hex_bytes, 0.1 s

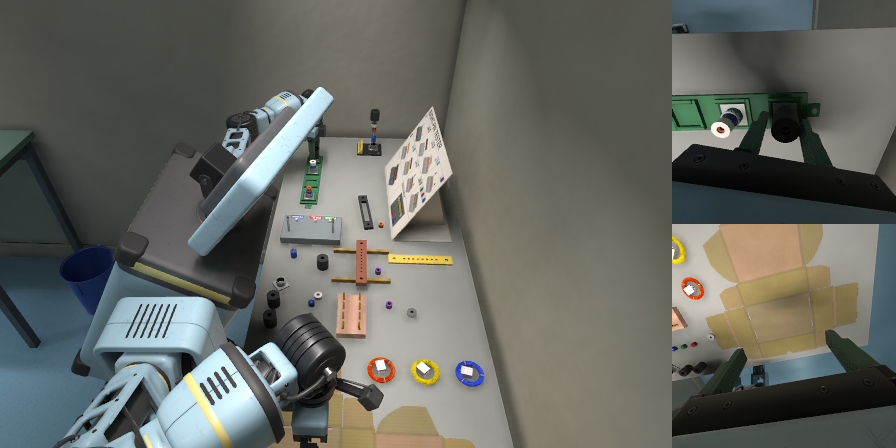R -34 706 333, 0 100 0, -4 0 -100, 110. L -85 934 1516, 0 100 0, 30 0 95, 43. Base. Camera 983, 0 65 76, 100 0 0

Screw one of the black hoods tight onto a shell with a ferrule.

8008008008008008000008008008008028055B99BC800800800
